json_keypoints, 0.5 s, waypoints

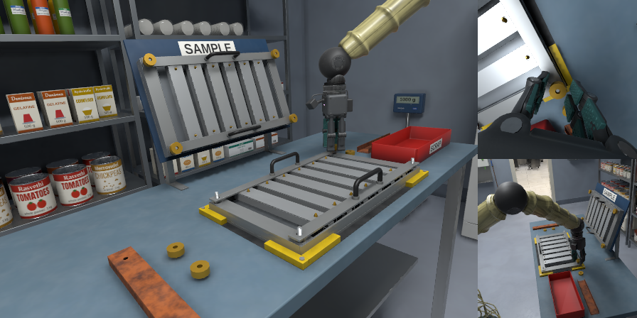R 763 -398 59, 0 0 -100, 43 -90 0, 40. Base. Camera 577 499 295, 48 -83 -29, -87 -48 -8
{"arm": {"points": [762.9, -398.5, 179.1, 750.4, -371.2, 59.0, 776.3, -425.6, 59.1]}, "base": [0.0, 0.0, 0.000]}

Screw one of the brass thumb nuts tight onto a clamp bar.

{"arm": {"points": [762.5, -397.3, 179.1, 733.0, -396.4, 58.9, 793.2, -398.3, 59.2]}}
